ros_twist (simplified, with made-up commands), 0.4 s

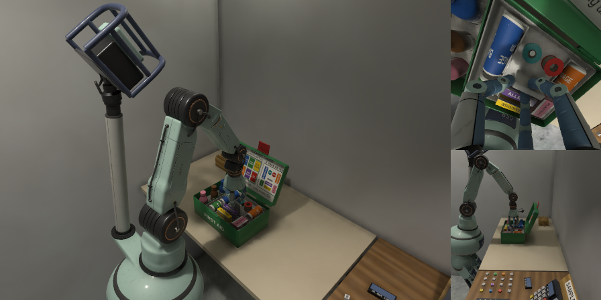R 337 43 119, 1 -1 -100, 2 -100 1, 22, tips 0 -30 146, 12 6 147, -13 6 147. Base. Camera -334 -660 962, 57 64 -51, 74 -67 -1

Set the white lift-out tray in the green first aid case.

twist: {linear: {x: 0.000, y: 0.000, z: 0.000}, angular: {x: 0.00, y: 0.00, z: 0.00}}
gripper: {position: 0.065}
thumb: {thumb_x: 0.000, thumb_y: -0.033, thumb_z: 0.002}
index: {index_x: 0.056, index_y: 0.035, index_z: 0.000}
middle: {middle_x: -0.054, middle_y: 0.033, middle_z: 0.000}
cmd_vel: {linear: {x: 0.000, y: 0.000}, angular: {z: 0.000}}
